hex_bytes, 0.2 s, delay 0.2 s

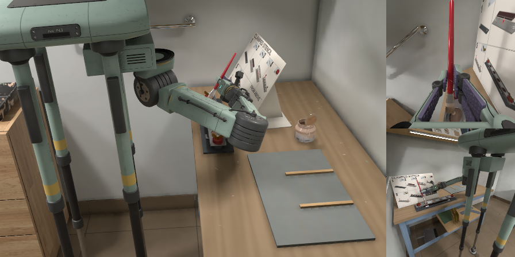R 89 674 1597, -23 5 97, 84 52 17, 12. Base. Camera 809, -2 49 87, 100 4 0

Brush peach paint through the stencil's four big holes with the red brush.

7B37887F77F9800806FF5800800800
